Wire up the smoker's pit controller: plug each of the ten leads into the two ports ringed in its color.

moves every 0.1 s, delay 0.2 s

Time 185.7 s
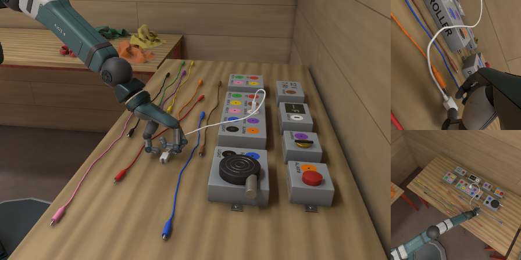C527 R480618440501594466599494486012t517528607i518566608m506543575e383529498

Rt501505498i501495498m500500497
Rt501508497i501493496
Ri501493497m500500497
Rt501507498m500500497
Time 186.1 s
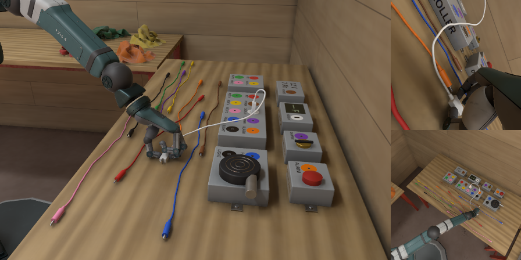C527 R480621440501594465599494486008t517530606i518563607m506543573e383531498

R500501500499499500500i501493498m500500497
R501501500496496500500t501507497m500500497
R501501500493494500500m500500497
R500501501490491501500t501505498i501494498m500500497
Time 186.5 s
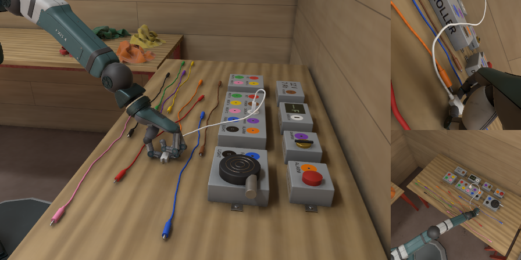C527 R480621440501594465599494487005t517532605i518562607m507543569e383531498

R500501501488489501500t501503499i501496498m500500497
R500501500488490500500t501502500i501497499m500500497
R499501500490493500500t501502499i501496498m500501498
R499500500494496500500t501505498i501494497
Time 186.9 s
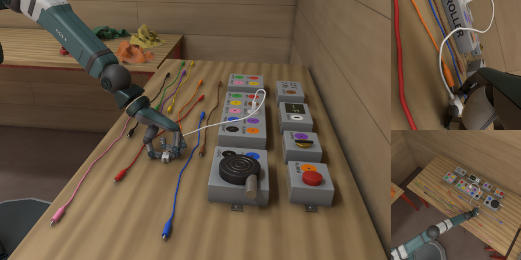C527 R481620440505588453600494500005t517532606i518562607m507544566e384529499

R500498500t501507497i501492496
R500494500t501508497i501491496
R500489500t500505498i501494498m500501499
R500483500t500503499i501496499
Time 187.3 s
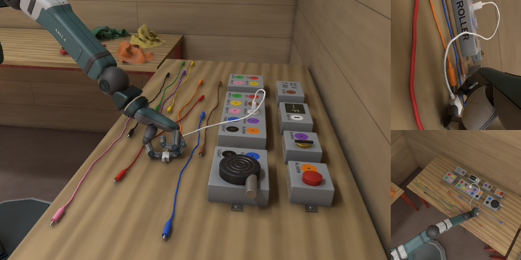C527 R481620439509584446600494507005t518532606i518562607m507544564e383527499

R500481500500500501500
R500486500
Rm500500501
hold
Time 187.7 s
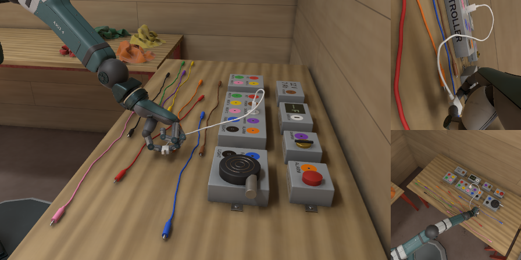C527 R481614439509584446600494507006t518532606i518561608m507545563e383523500

hold
R500494501503503497500
R501486503506507494500
R501478505510511490500
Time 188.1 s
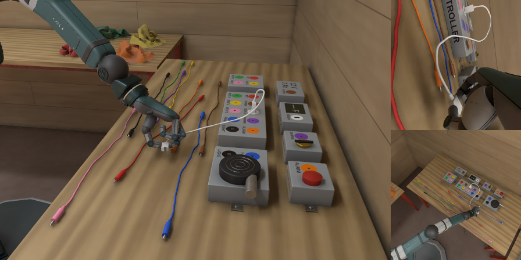C527 R481612440509584446600494507006t518532606i518561608m507545564e382522500

R501473506513513488500
R501468506516515486500
R501466506518517484500
R501470504519518482500
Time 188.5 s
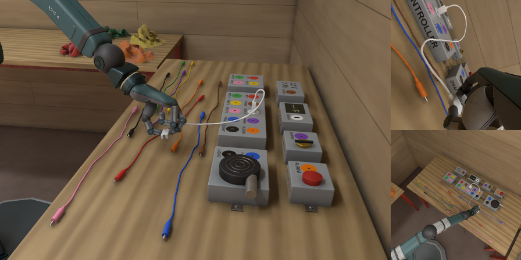C527 R481603442514590458597479488006t518532606i518561608m507545564e381515501

R501475502519518482500
R500481501519517482500t500504498
R500483500519516482500
R499485499519516482500
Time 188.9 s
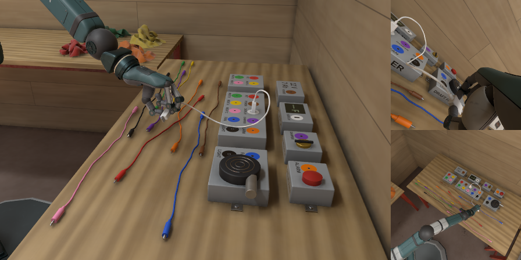C527 R482591444529593479583464457006t518532606i518561608m507545564e377506502

R498485498520515482500
R497486498520515481500
R497485498520514481500
R496486498520514481500
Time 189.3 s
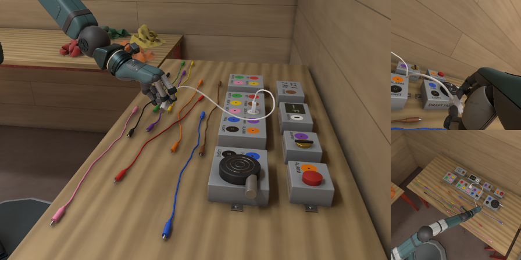C527 R483584445551586496559462429006t517532606i518561608m507545564e375502502

R496487497520513481500
R495487497521513480500
R495489498521512480500
R495490499518510482500
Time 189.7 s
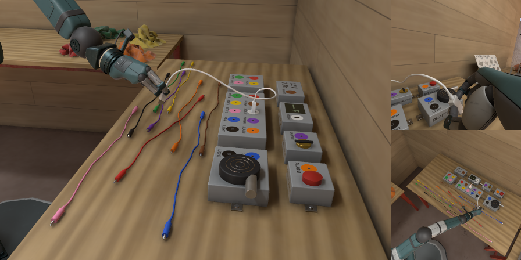C527 R482578444573568506533473410006t517532606i518561608m507545564e373499502

R496492499515508485500
R497494499512506489500
R498496499508504492500
R499498500504502496500
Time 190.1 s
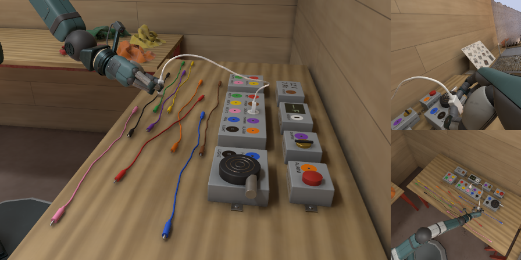C527 R481573444588546510516492402006t517532606i518561608m507545564e372497502

hold
hold
R500500500500500500500
B504500500
B511500499
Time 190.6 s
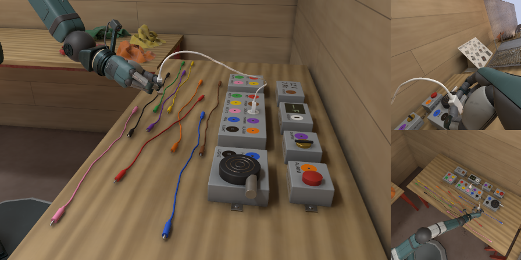C527 R480572443591541510513496401006t517532606i518561608m507545564e372497502

B520500499
B528500498
B536500498
B543500498
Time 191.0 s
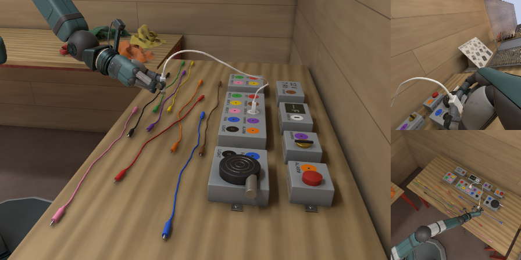C527 R483572445591541510513496401006t517532606i518561608m507545564e375497505

B549500498
B555500497
B560500496
B564500495
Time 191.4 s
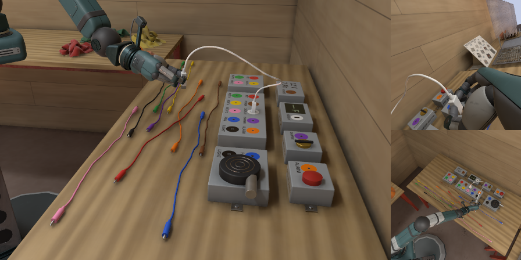C527 R496572456591541509512496401006t517532606i518561608m507545564e388497516

B568500495
B571500495
B573500495
B574499494
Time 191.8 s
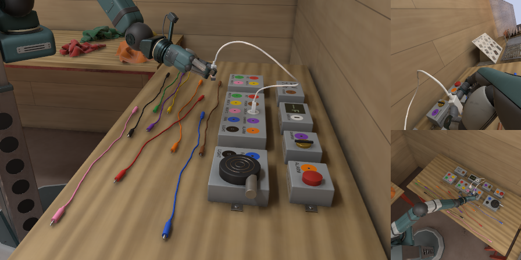C527 R515572471591541508511496401006t517532606i518561608m507545564e408497532

B573499494
B571500496
B568500498
B566500496
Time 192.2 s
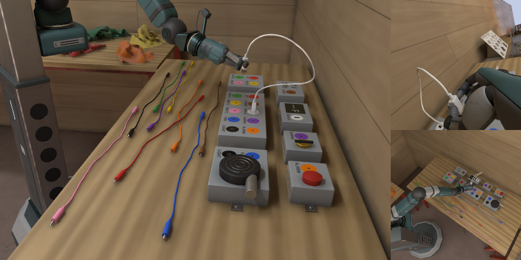C527 R537572488591541506509496400006t517532606i518561608m507545564e431497551

B562499495
B557500496
B552500497
B546500498
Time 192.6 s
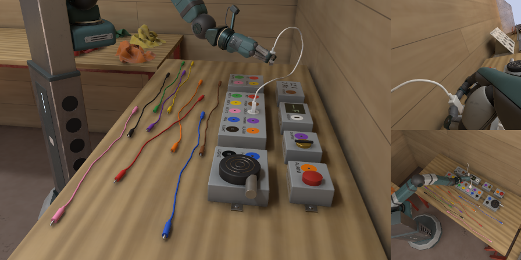C527 R558572504591541506508496400006t517532606i518561608m507545564e452497568

B538500496
B530500498
B522500498
B515500499
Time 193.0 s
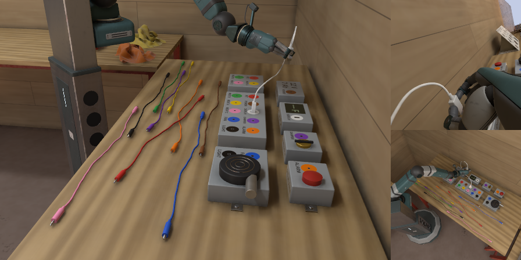C527 R573572515591541505507496400006t517532606i518561608m507545564e468497580

hold
hold
hold
hold
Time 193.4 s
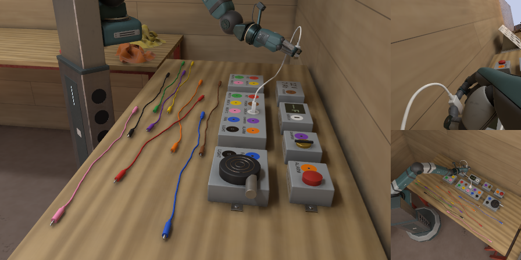C527 R578572519591541505507496400006t517532606i518561608m507545564e473497584

hold
hold
hold
hold
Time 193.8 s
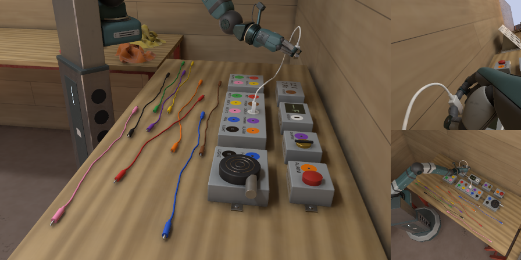C527 R578572518591541505507496400006t517532606i518561608m507545564e473497584

R498504492500501500500
R495508482500503500500
R493512470500504500500
R491516462501505500500
